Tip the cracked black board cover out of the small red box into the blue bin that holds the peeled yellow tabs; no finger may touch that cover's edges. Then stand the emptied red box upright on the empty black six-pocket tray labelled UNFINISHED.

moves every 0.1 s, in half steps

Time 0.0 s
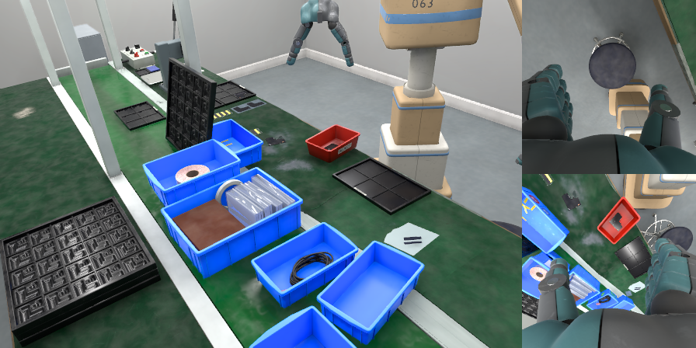C533 R542608584500600500599500490156t500404681i543593684m514593684r486593684l457593684e534494653 L696665497500600500401500511157t500597680i543407683m514407683r486407683l457407683e714608578

R501496507 L501496504
hold
R500496508
R497498511
R494500514501502499500
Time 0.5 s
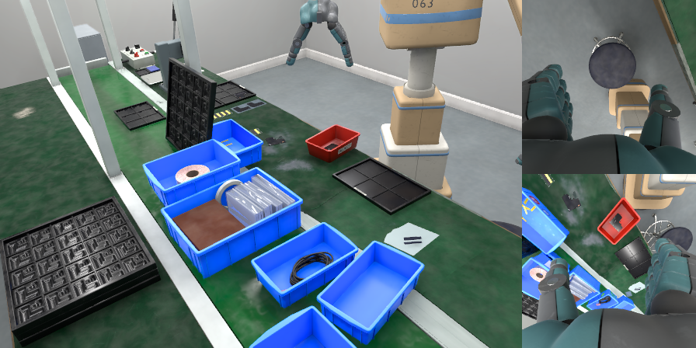C533 R541608585501600501599500490156t500404681i543593684m514593684r486593684l457593684e533495654 L696665497500600501401500511157t500597680i543407683m514407683r486407683l457407683e714608578

R491502514
R489504517501504499500
R487506521503504497500
R484508524503504497500
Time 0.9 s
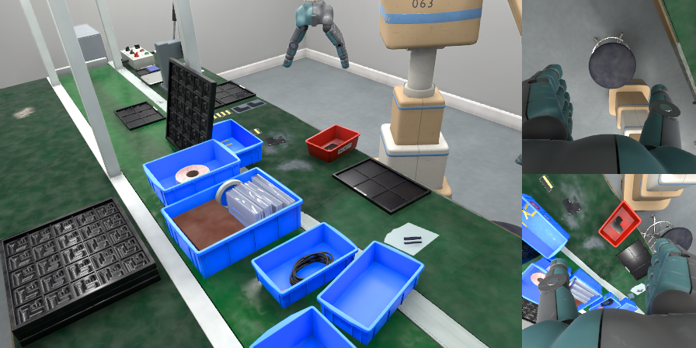C533 R539610587502600502599498487156t500404681i543593684m514593684r486593684l457593684e527500657 L696665497500600501401500511157t500597680i543407683m514407683r486407683l457407683e714608578

R482512527503504497500
R480516528504506496500
R479518530504506496500
R479520532506506497500
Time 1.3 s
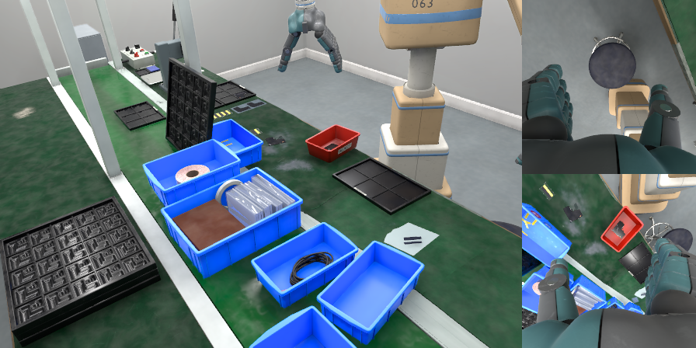C533 R534615591506600505598495483156t500404681i543593684m514593684r486593684l457593684e518511662 L696665497500600501401500511157t500597680i543407683m514407683r486407683l457407683e714608578

R479526535506508497500
R477530537506508497500
R479534538506508497500e473560521
R479536541507510499500e472566525
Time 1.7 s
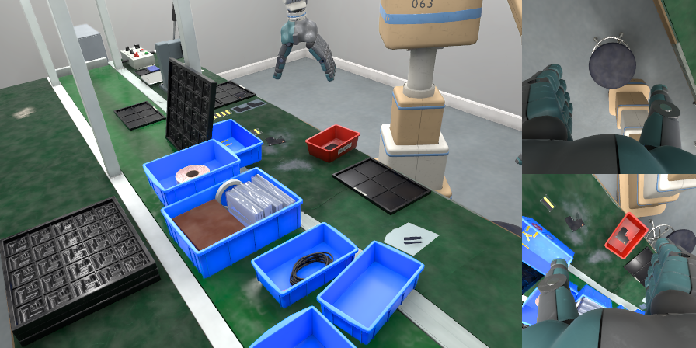C533 R529624597510599509597493477156t500404681i543593684m514593684r486593684l457593684e511525667 L696665497500600500401500511157t500597680i543407683m514407683r486407683l457407683e714608578

R483540542507512499500e474578525
R486544542507512499500e477590528
R490548541507510499500e477608531
R493552538507512499500
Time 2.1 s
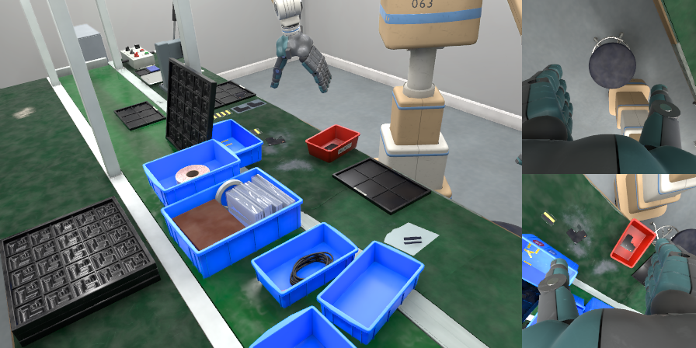C533 R526636603512598513594492468156t500404681i543593684m514593684r486593684l457593684e507542673 L696665497500600500401500511157t500597680i543407683m514407683r486407683l457407683e714608578

R498554533506514500500 L503498503
R503556525506514500500
R506554517506514500500
R510554507504514501500
